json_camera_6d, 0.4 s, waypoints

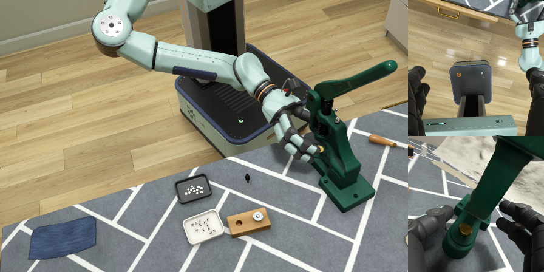R 276 22 907, 60 69 -41, -74 29 -61, 70, tips 0 -47 177, 15 46 178, -15 45 178. L 306 -414 841, 11 62 78, -81 51 -28, 152, tips 0 92 177, 15 -91 178, -15 -91 178. Camera 811, -11 -62 -78
{"right": {"position": [0.276, 0.022, 0.907], "rotation": [0.302, -0.665, -0.683, -0.741, 0.287, -0.607], "gripper": 0.070, "thumb": [0.000, -0.047, 0.177], "index": [0.015, 0.046, 0.178], "middle": [-0.015, 0.045, 0.178]}, "left": {"position": [0.306, -0.414, 0.841], "rotation": [0.568, 0.600, -0.563, -0.815, 0.505, -0.284], "gripper": 0.152, "thumb": [0.000, 0.092, 0.177], "index": [0.015, -0.091, 0.178], "middle": [-0.015, -0.091, 0.178]}}

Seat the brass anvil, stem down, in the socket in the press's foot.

{"right": {"position": [0.274, 0.027, 0.906], "rotation": [0.272, -0.701, -0.659, -0.701, 0.325, -0.635], "gripper": 0.070, "thumb": [0.000, -0.048, 0.177], "index": [0.015, 0.046, 0.178], "middle": [-0.015, 0.045, 0.178]}, "left": {"position": [0.306, -0.414, 0.841], "rotation": [0.568, 0.600, -0.563, -0.815, 0.505, -0.284], "gripper": 0.152, "thumb": [0.000, 0.092, 0.177], "index": [0.015, -0.091, 0.178], "middle": [-0.015, -0.091, 0.178]}}
